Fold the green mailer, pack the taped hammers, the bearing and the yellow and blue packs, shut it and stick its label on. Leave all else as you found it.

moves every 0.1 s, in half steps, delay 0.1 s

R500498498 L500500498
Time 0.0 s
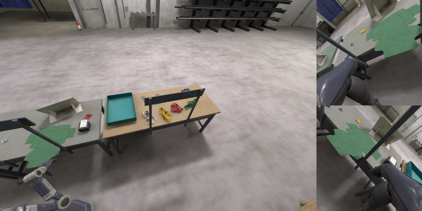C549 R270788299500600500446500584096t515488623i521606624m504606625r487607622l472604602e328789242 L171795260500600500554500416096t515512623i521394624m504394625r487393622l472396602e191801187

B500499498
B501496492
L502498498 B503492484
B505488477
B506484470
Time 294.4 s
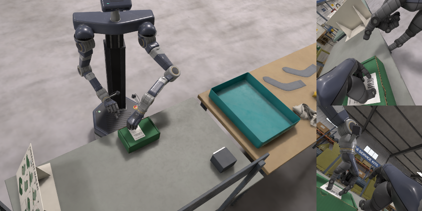C551 R464845504545544422522410462042t515508624i515585626m507544574r490540566l479539560e391853616 L489860495500600499570500571018t513477624i515433625m506456573r490460565l478461559e553811576

R403468477529510511500 L512508465
R401470477533510514500e536504506 L522508459e483490481
R401470477533512514500e561510487 L528508455
R403468477533512514500 L530508455t498500500i500498500m500500502r500500501l500500501
R403470477533512514500 L532508457t497500500
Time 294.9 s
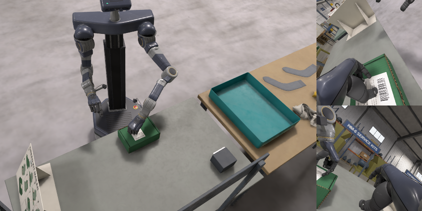C551 R436837499531569434526427436042t515508624i515586626m507544574r490540566l479539560e395854617 L493860485500600500571500571017t518476624i515432625m506456573r490460565l478461559e548808571

R403472477535510514500 L532508457t496501500i500497501
R403474477535510516500 L530508467t495501500i499498501
R403474479535512516500 L531508483t495501500
R411476482533510514500 L526510499t496501500i499497500
R421476484529508511500e506456376 L517510515500500498500t497501500i498498500
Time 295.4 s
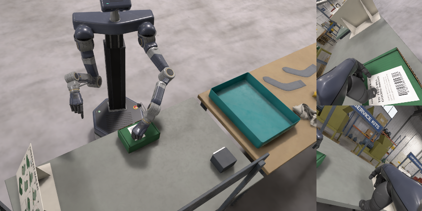C551 R408830493515589457526455415042t515508624i515586626m507544574r490540566l479539560e414853587 L499860477499600500571501571019t514476624i516429626m506456575r490460566l478461559e543806567

R427476484527508511500e459462402 L509508522
R427476484525508511500e422468424 L503496524i499504499
R433480487524508509500e419470444 L501482528t501502500i501507499
R460488494514506505500e451480472 L512468533t502500500i501506499
R488494501504502502500 L532462544t503500500i501502500
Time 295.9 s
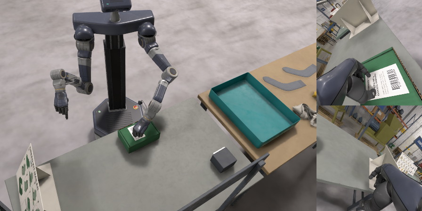C551 R389824489505598479522479405042t515508624i515586626m507544574r490540566l479539560e402843562 L500857482500600500571500571020t513477624i514428625m506456574r490460566l478461559e548807570

R502498504 L551466561e556494549
L557474565e555498557
L536486542
hold
hold
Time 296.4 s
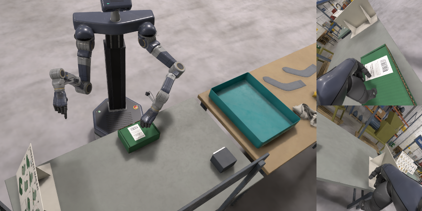C551 R389824490504598480522479405042t515508624i515586626m507544574r490540566l479539560e400842561 L511851494500600499571500571019t515477624i515429625m506456574r490460566l478461559e560806582

hold
hold
hold
R502498504
R502498506 L502498502
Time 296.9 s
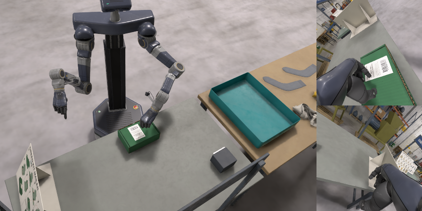C551 R388824490504598480522479405042t515508624i515586626m507544574r490540566l479539560e400842561 L511851494500600500571500571019t515477624i515429625m506456574r490460566l478461559e560806582

R500498506
hold
L500500502
R500498502
L504500504500496502500t500507500i500493500
L518498511502482510500t500515500i500485500
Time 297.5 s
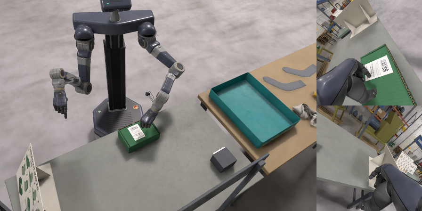C551 R388824490504598480522479405042t515508624i515586626m507544574r490540566l479539560e400842561 L511851494500600500571500571019t515477624i515429625m506456574r490460566l478461559e560806582

L529496515501468518500t500522500i500478500
L533496520501462522500t500522500i500479500
L535496520501462520500e520518547
L533496520503462520500
L531498520503464520500
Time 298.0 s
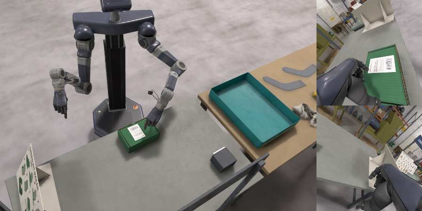C551 R388824490504598480522479405042t515508624i515586626m507544574r490540566l479539560e400842561 L518850497485599499548508587059t515503624i515402625m506456575r490460566l478461559e565811592

L533498518501464520500
L533500518501462520500
L531502520503462520500
L531506522503464520500e502522544
L529512519503464520500e498524544
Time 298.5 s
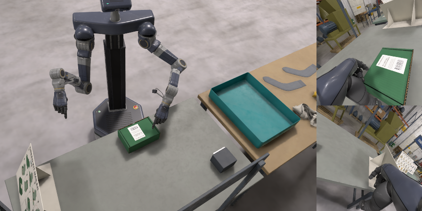C551 R388824490504598480522479405042t515508624i515586626m507544574r490540566l479539560e400842561 L526850502467594493512512599062t515505624i515401625m506456575r490460566l478461559e567818606

L525518519501464520500e490530542
L523522517501464520500e484534539
L521526515503462520500e480536535
L515530513503462520500
L510534510503464520500
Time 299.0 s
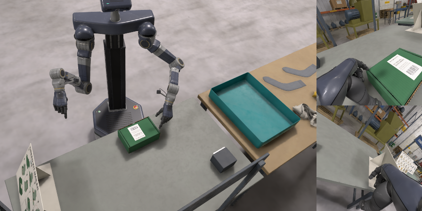C551 R388824490504598480522479405042t515508624i515586626m507544574r490540566l479539560e400842561 L533854505455587482479509597062t515505624i515401625m506456575r490460566l478461559e564827618

L504538508501464520500
L498546504501468516500
L486558495502482508500
L479560489e478518491
L484536491500500500500
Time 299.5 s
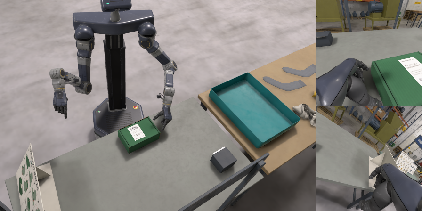C551 R388824490504598480522479405042t515508624i515586626m507544574r490540566l479539560e400842561 L533867506448579467447500585062t515505624i515401625m506456575r490460566l478461559e553839623

hold
hold
hold
hold
L498498502
